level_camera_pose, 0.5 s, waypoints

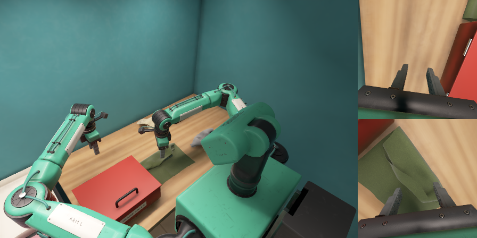R -66 766 741, -5 99 9, -28 -10 95, 67. L -366 709 682, 0 100 1, 70 0 -72, 40. Base. Camera 841, 2 61 79, 100 -3 0
R484692435495599509472490595067 L408677420500600501570500428040 B500500500

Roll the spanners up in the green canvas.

R482693436498600505508495600052 L408677421
